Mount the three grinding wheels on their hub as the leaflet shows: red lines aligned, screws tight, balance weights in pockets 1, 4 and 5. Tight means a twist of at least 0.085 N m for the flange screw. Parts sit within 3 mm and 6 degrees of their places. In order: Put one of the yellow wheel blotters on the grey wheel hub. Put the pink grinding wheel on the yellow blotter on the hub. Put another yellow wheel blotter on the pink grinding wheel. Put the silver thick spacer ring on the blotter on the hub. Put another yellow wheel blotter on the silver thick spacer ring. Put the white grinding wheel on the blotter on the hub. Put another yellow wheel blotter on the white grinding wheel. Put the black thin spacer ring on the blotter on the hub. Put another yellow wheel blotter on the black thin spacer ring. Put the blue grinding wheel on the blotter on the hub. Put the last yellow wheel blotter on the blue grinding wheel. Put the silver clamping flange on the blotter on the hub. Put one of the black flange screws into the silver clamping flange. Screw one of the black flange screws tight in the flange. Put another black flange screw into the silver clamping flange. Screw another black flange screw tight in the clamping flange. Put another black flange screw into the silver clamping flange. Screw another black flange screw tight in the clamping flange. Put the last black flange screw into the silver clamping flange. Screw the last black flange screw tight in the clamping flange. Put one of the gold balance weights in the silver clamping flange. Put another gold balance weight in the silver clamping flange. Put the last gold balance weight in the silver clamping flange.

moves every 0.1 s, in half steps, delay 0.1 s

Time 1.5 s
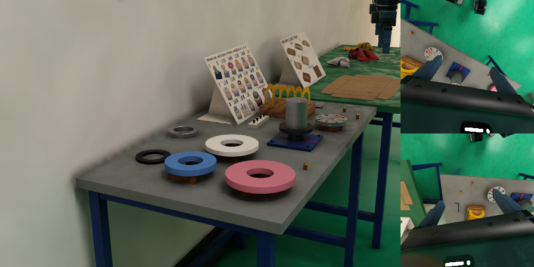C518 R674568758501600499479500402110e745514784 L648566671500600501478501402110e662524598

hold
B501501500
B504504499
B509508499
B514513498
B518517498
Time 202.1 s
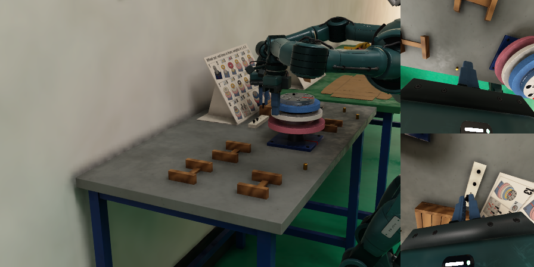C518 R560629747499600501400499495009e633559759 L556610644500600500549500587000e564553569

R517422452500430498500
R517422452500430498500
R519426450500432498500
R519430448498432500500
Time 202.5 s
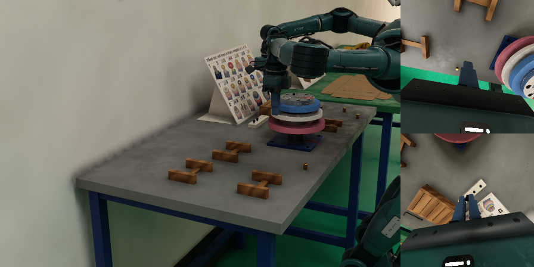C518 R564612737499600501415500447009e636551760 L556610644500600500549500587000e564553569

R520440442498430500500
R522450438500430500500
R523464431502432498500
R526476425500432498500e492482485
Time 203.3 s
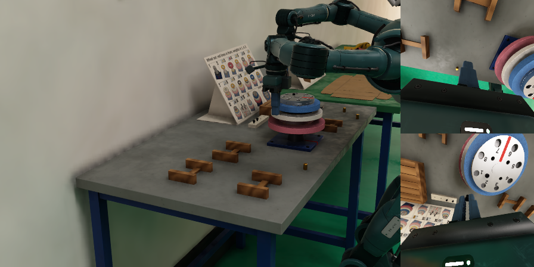C518 R575598707500600500501500400009e634542755 L556610644500600500549500587000e564553569

R530502413500432500500
R530500415500432500500
R526504425500442498500
R520508440500454498500e480498471
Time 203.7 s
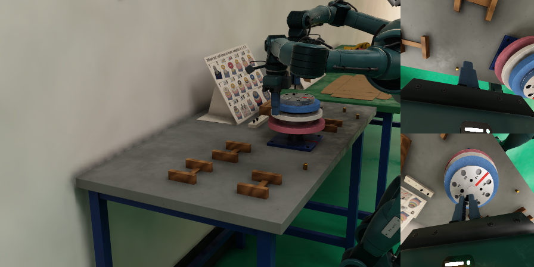C518 R581598690499600500548500412009e629543750 L556610644500600500549500587000e564553569

R513516463500470500500
R507520481500486500500
R503518494498496500500
R500512498
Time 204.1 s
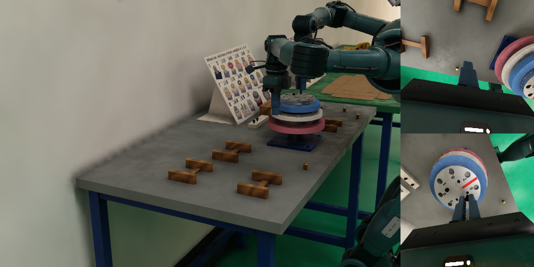C518 R584601682500600500564500423009e626543745 L556610644500600500549500587000e564553569

R500506500
hold
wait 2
R500502502
R500504502
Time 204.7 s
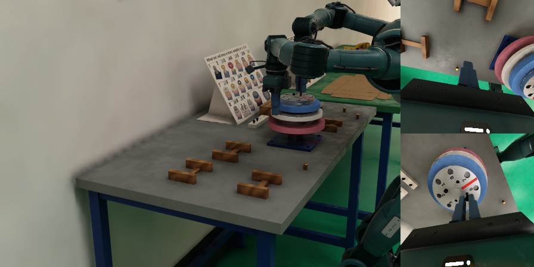C518 R584602682500600500564500423009e626544746 L556610644500600500549500587000e564553569

R500506500
R500508500
R500510500
R500510500
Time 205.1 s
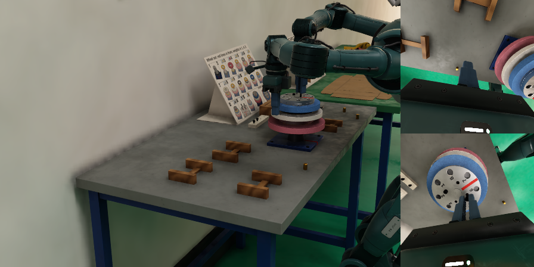C518 R584604683500600500564500423009e626545746 L556610644500600500549500587000e564553569

R500510500
R500510500
R500510500
R500510500
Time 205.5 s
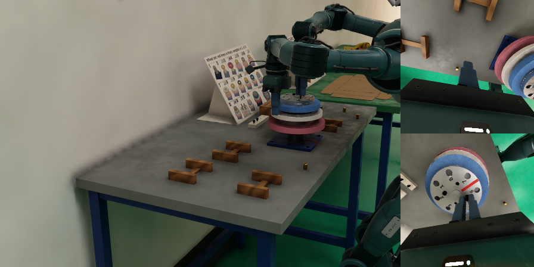C518 R584606683500600500564500423009e625546746 L556610644500600500549500587000e564553569

R500508500
R500506500
R500504500
hold
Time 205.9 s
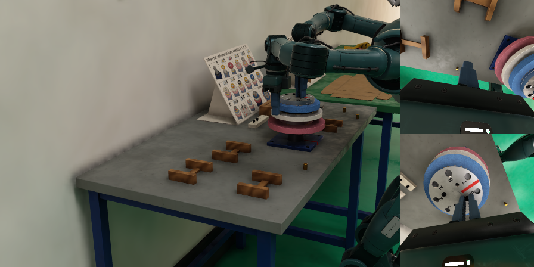C518 R584607683500600500564500423009e625547746 L556610644500600500549500587000e564553569

hold
R500502500500530500500
R500502500500562500500
R500502500500590500500
R500502500500606500500e503482496
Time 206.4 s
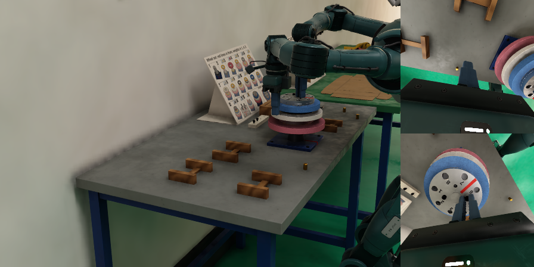C518 R584607683500600500546500411009e625546746 L556610644500600500549500587000e564553569

R500502500498614500500
R500502500498616500500
R500500500498616500500e505478495
R500500500498616500500
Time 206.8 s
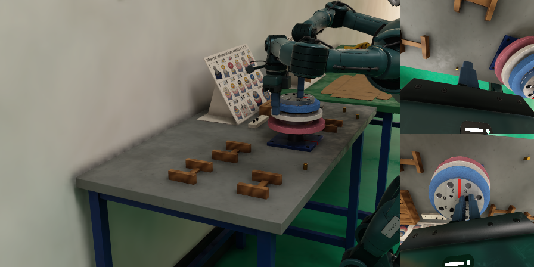C518 R584607683500600500470500405009e626543745 L556610644500600500549500587000e564553569

R500500500500616500500
R500500498500616500500
R500500498498616500500
R500500498498616502500e505474491
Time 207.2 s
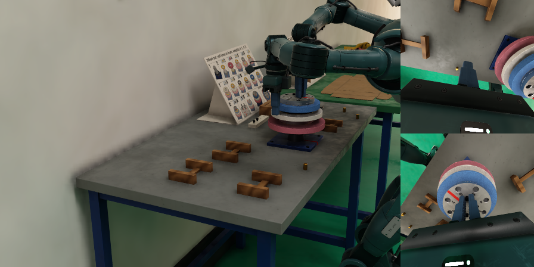C518 R584607683500600500409500459009e626539744 L556610644500600500549500587000e564553569

R500500498498616502500
R500500498498616500500
R500500498498616500500e504472484
R500500498498616500500
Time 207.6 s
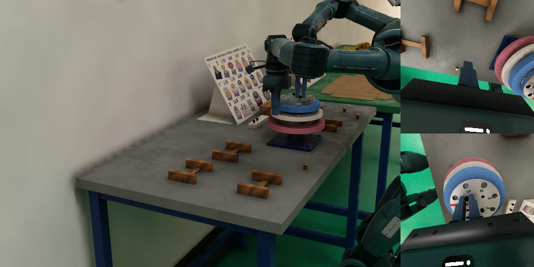C518 R584608683500600500409500541009e628534742 L556610644500600500549500587000e564553569

R500500498500616500500
R500500498498616500500
R500500498498616500500e507468477
R500498498498616500500
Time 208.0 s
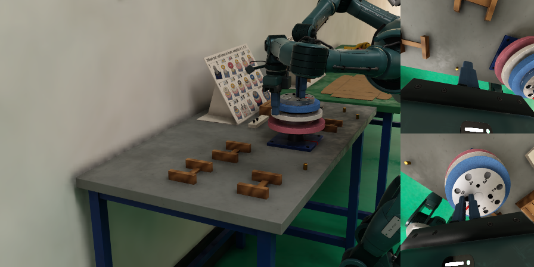C518 R584608683500600500469500595009e629528739 L556610644500600500549500587000e564553569

R500498498500616500500
R500498498498614500500
R500498498498616500500
R500498498498616500500
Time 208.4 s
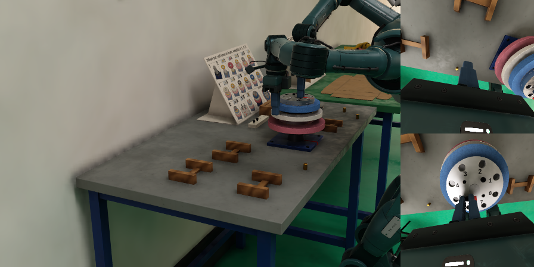C518 R584608683500600500550500587009e631521733 L556610644500600500549500587000e564553569

R500498498498616500500e512464459
R500498498498612500500
R500498498500598500500
R500498498500580500500
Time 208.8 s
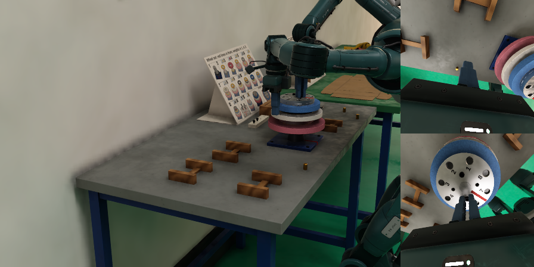C518 R584608683500600500598500522009e633514726 L556610644500600500549500587000e564553569

R500498498498546500500
R500498498498516500500
hold
hold
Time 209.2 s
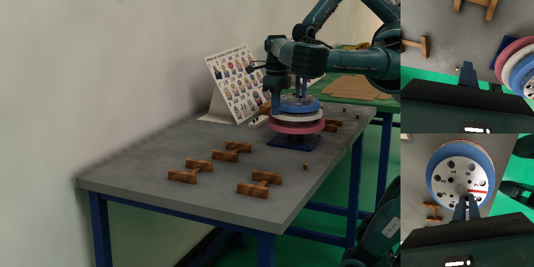C518 R584608683500600500599500484009e634511722 L556610644500600500549500587000e564553569

R500498498500476500510
R500498498500450500509
R500498500502422500500
R498500502502402500500
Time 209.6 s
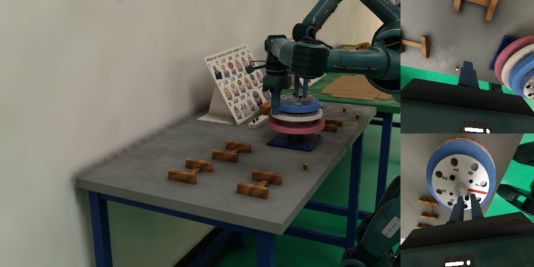C518 R584608683500600500600500500018e634512724 L556610644500600500549500587000e564553569

R500502502502392500500
R500502500502388500500
R502500500502388500500
R500500500500390500500
